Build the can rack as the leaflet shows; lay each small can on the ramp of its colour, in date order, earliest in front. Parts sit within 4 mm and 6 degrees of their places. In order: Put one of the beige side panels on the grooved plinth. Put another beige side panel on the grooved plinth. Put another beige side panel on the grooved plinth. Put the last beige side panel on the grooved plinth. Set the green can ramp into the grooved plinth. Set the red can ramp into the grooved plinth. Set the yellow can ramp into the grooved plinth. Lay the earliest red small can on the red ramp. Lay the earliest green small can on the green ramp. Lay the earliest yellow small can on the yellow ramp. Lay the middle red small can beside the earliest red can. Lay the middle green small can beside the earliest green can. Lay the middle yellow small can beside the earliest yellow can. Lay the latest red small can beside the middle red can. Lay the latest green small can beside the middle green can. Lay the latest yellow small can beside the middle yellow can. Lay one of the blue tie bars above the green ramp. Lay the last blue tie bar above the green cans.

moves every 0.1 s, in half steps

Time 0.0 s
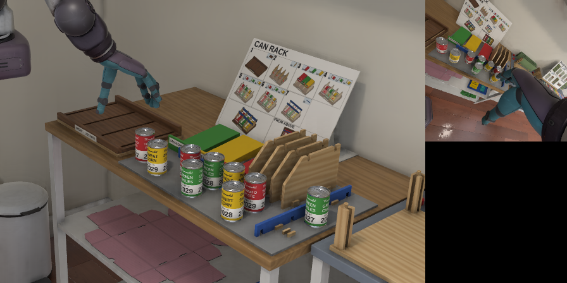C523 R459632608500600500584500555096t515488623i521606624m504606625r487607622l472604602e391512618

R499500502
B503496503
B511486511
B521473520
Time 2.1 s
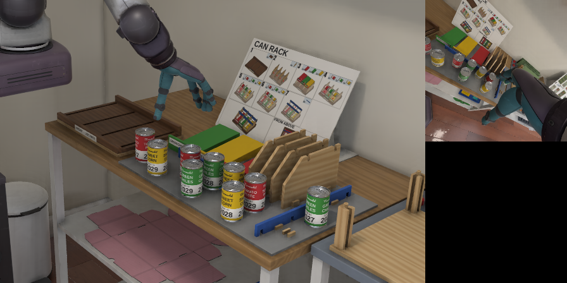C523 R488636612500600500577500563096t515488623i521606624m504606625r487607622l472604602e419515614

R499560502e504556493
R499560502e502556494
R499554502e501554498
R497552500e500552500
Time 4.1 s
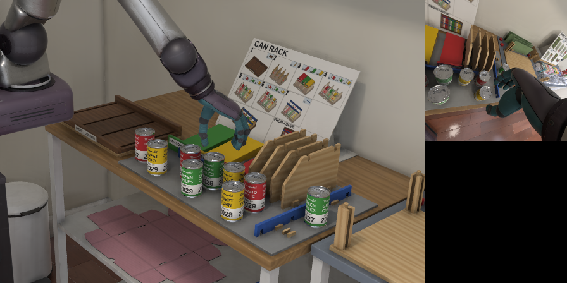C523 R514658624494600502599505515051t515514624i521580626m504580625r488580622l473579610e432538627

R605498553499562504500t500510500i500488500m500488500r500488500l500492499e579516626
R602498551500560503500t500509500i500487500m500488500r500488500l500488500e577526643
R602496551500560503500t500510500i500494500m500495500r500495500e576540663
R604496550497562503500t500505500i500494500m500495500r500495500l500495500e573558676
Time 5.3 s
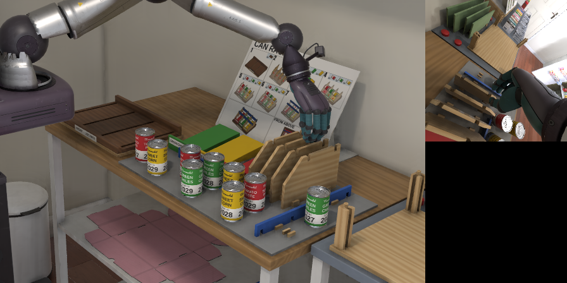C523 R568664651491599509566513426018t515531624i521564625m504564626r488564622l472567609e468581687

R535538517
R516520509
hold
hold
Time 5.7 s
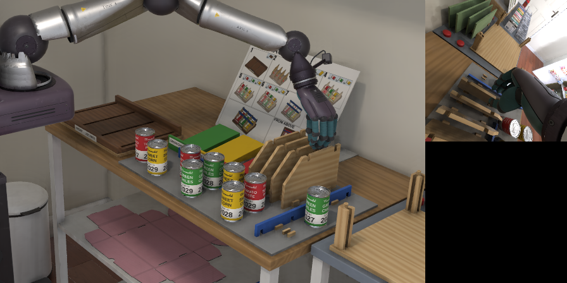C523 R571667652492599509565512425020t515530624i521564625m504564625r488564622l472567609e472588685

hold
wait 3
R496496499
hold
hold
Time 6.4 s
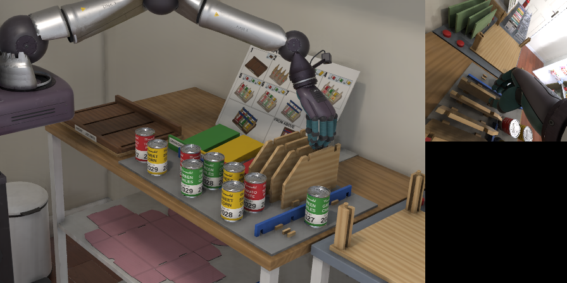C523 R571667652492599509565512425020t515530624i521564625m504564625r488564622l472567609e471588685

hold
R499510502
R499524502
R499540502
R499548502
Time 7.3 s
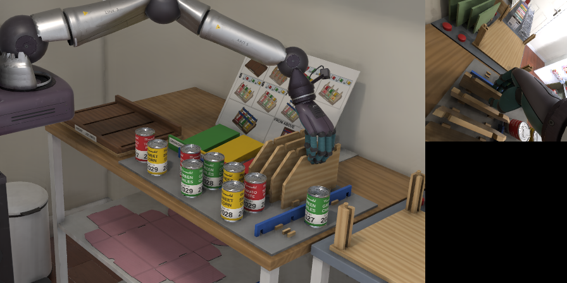C523 R571678653492599509565512425020t515530624i521564625m504564625r488564622l472567609e473594685

hold
R497498500
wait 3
Rt501510500i500493499m500493498r499496501
hold
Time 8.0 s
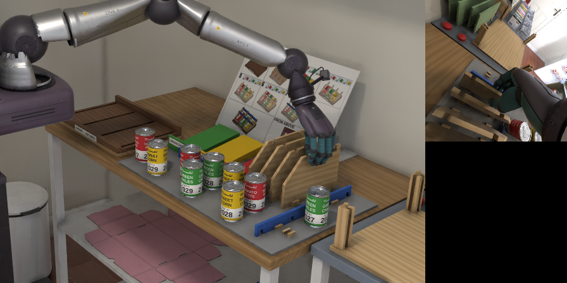C523 R571678653492599509565512425016t515531625i521563625m504563625r487564622l472567609e473594685

Rt501511499i500493499m500493498r500495500
Rt501507498i500493498m500493498r501494499
R497498500500498500500t501511497i500492497
Rt501513496i500492497m500494498
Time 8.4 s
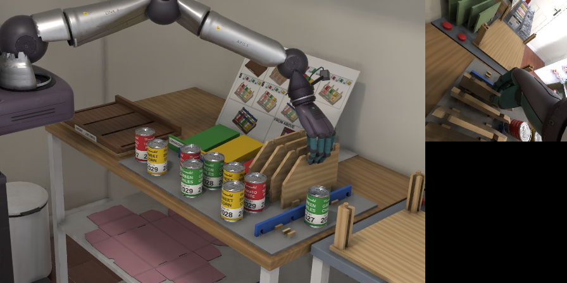C523 R571678653492599509565512425004t516537625i521557624m504556623r487557622l472567609e473594685

Rt501517495
Rt500518494
Rt500518494r500498499
Rt499519493r500497498
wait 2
R498480499
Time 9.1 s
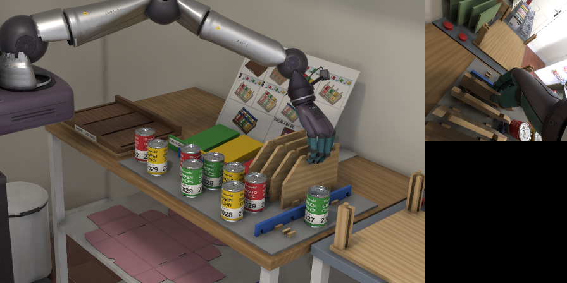C523 R571678653492599509566512426003t515539625i522557624m503557624r487557621l472567609e473594685

R498458499
R498424499
R496398499
R497376500
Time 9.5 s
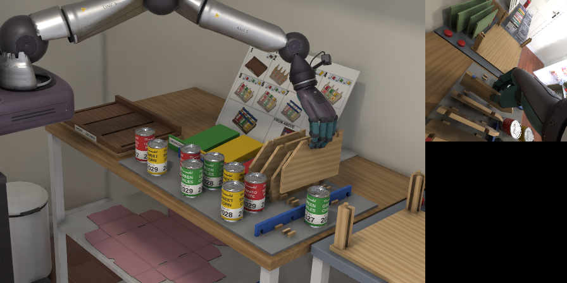C523 R571666653492599509566512426003t515539625i522558625m503557624r487556621l472567609e472588685

R497366500e481446497
R497362500
R490366505
R466388524
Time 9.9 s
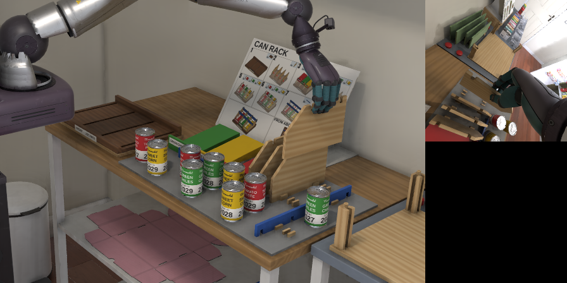C523 R571643653492599509566512426003t516539625i522558625m503557624r487556621l472567609e468578684

R440418546
R413456570
R398482581498500499500
R392498586
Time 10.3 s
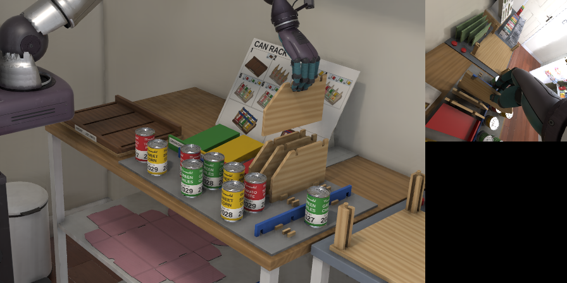C523 R557635665493599509566512426003t516539625i522558625m503557624r487556621l472567609e456566694

R390502585
R392504586499498502500e402464568
R392504586e400472564
R392504586
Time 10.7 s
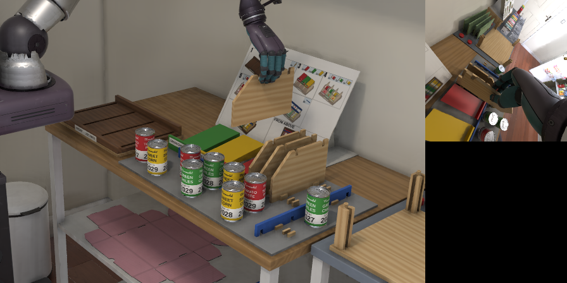C523 R538636680493599508567511426003t516539625i522558625m503557624r487556621l472567609e439558707

R393504585
R393504585498500499500
R393504585
R392504586
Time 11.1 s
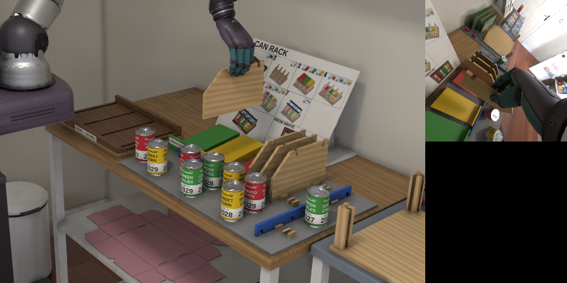C523 R520637695494600508567510426003t516539625i522558625m503557624r487556621l472567609e420554714

R393504585499498502500
R393504585
R394504583
R393504585
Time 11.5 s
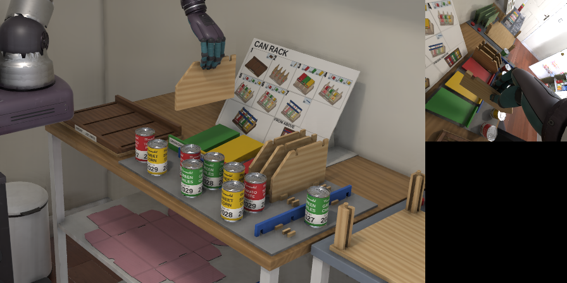C523 R501638710493600507567510427003t516539625i522558625m503557624r487556621l472567609e403553718

R394504583e402508513
R393504585500498500500
R394504583
R394504583
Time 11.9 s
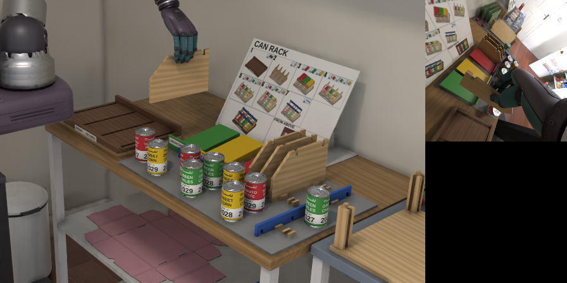C523 R482639726494600507568509427003t516539625i522558625m503557624r487556621l472567609e386554720

R394504583
R394504583
R393502585498498499500
R393502585
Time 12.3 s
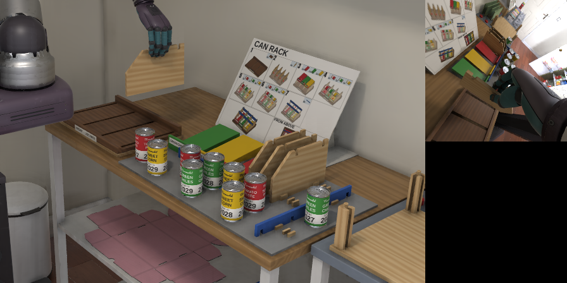C523 R464640741495600506568508428003t516539625i522558625m503557624r487556621l472567609e372556719

R393504585
R394504583
R394504583
R394504583e455530501
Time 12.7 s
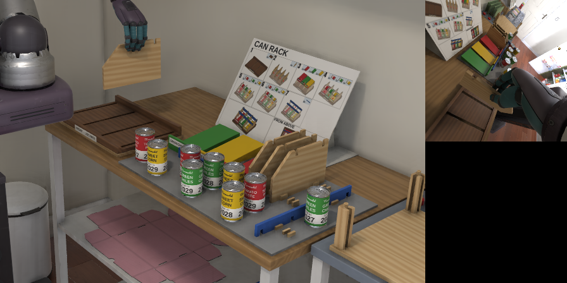C523 R446641756495600506569508428003t516540625i522558625m503557624r487556621l472567609e362560718

R394504583499498502500
R394504583
R394502583
R394504583
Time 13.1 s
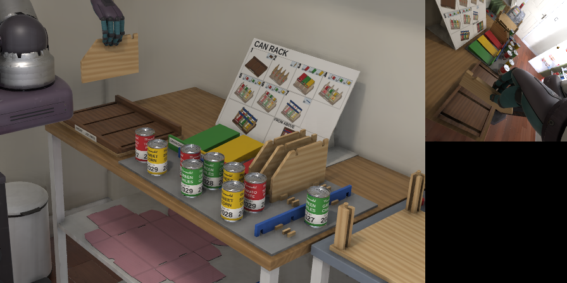C523 R427642771495600505569507428003t516540625i522558625m503557624r487556621l472567609e356566719

R395510582500498500500
R406536572
R422566560e486564528
R450596536
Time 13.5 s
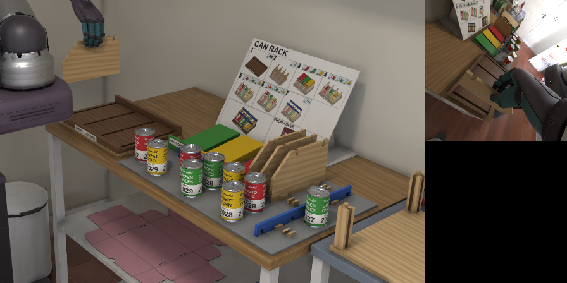C523 R412649784495600504570506429003t516540625i522558625m503557624r487556621l472567609e353574722

R474606518
R493594502
R500572497
R501540496
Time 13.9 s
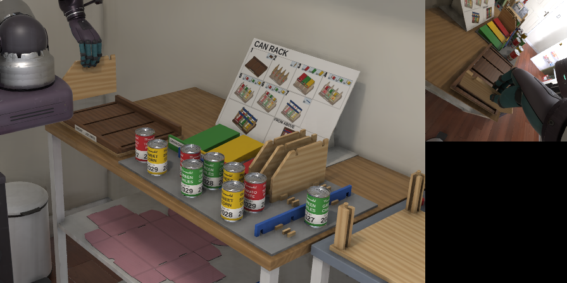C523 R410665785495600505570507429003t516540625i522558625m503557624r487556621l472567609e352583726

hold
R500502497
hold
hold
hold
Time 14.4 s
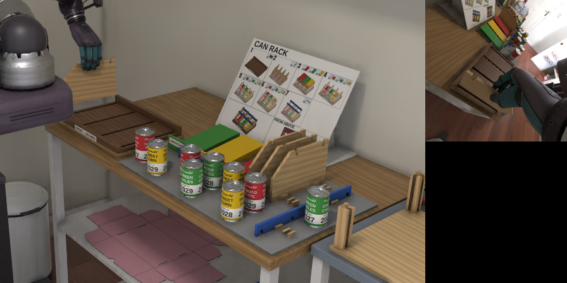C523 R410666785495600505570507429003t516540625i522558625m503557624r487556621l472567609e352584726

hold
R501496496
hold
hold
hold
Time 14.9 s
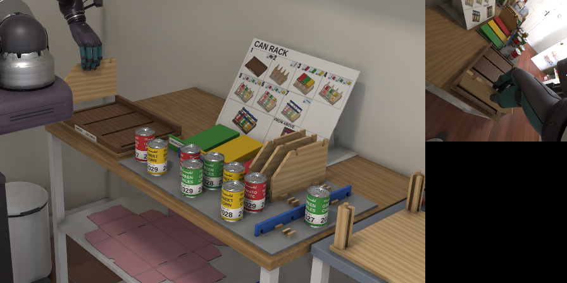C523 R410666785495600505570507429003t516540625i522558625m503557624r487556621l472567609e352584726

R507508498499498504500
R513518500501498508500
R513528500501498508500
R507530501500498506500
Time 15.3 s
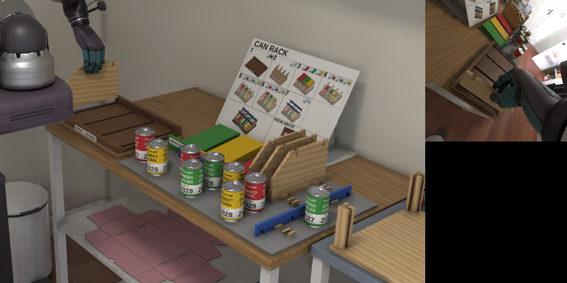C523 R412670786491599505570510429003t516540625i522558625m503557624r487556621l472567609e355584727

R501520498
hold
hold
hold
R503502497497500500500
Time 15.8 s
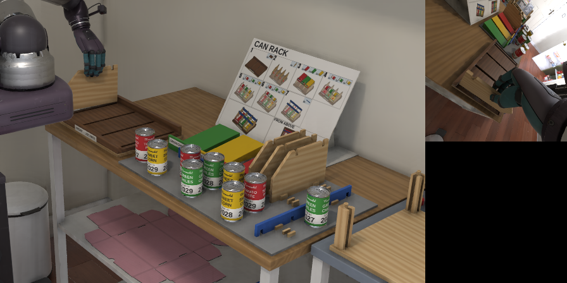C523 R412672786490599504571510430003t516540625i522558625m503557624r487556621l472567609e355586728

R504504498494500500500
R504506498
R501506498
R500508497
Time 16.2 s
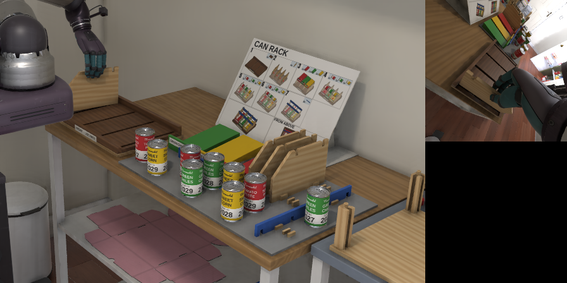C523 R412673786490599502570508430003t516540625i522558625m503557624r487556621l472567609e356587729

R500510497
R500512497
R500512497501500498500
R498512496504500495500
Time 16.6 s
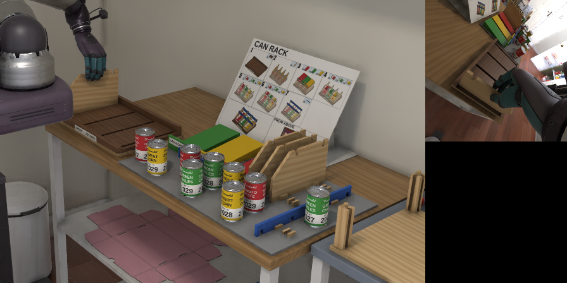C523 R412676786490599502571508430003t516540625i522558625m503557624r487556621l472567609e356588730

R498510493505500494500
R498506493
R498502496504500498500
R500500497
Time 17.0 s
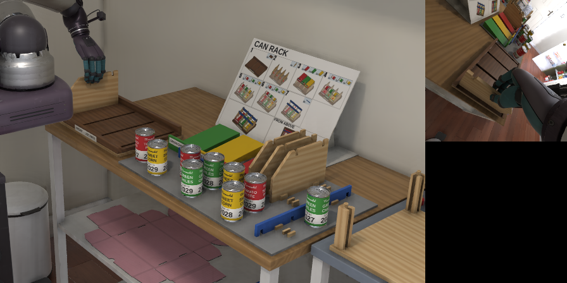C523 R412677785493600504571508430003t515540625i522558625m503557624r487556621l472567609e354589729

hold
hold
Rt498503498i499494498m500496498r500500501
Rt499501499i500498499m500499499r500500501
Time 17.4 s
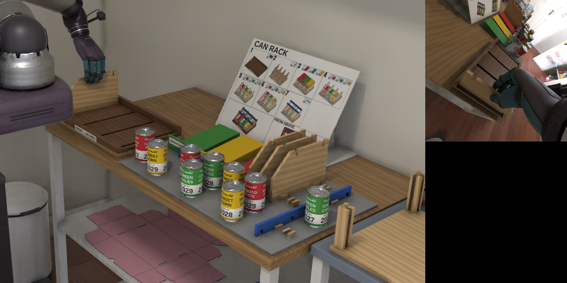C523 R412677785493600505571509430004t515538625i522557625m503557624r487556621l472567609e354589729

R500496497t500499500i500501500m500501500r500501500l500501500
R500492497t501499500i501504500m500504500r500503499l500504500
R500476497t501497500i500506501m500506501r500506499l500506500
R501456496t500490499i500508500m500508501r500507500e495486493
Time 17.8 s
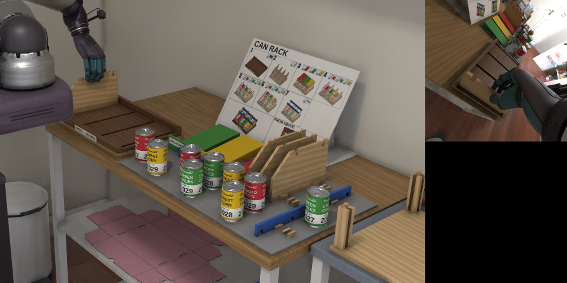C523 R412675785493600505571509430012t516535625i522562625m503561624r487560621l472571609e354588729

R509428489t500492499i499504500m501504501l500499500
R522410477t499495500i499500500r500503501l500495500
R548414457t500499500
R573434436
